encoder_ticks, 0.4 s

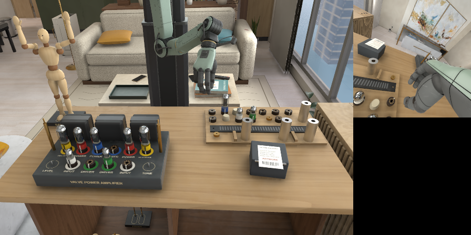R joints -48 -2 124 -36 -101 60, 439 234 176, 7 7 -100, 92 -40 3, 37, tips 20 28 149, 30 84 150, 8 84 150, -13 48 79. Torso joints 740. Base. Camera 1511 185 703, -84 -7 -53, -6 100 -4
1500,2029,3460,1642,900,2725,37,20,28,149,30,84,150,8,84,150,-13,48,79,740,0,0,2048

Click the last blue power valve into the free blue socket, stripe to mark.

1342,2081,3356,1589,804,2984,37,20,28,149,30,84,150,8,84,150,-13,48,79,740,0,0,2048
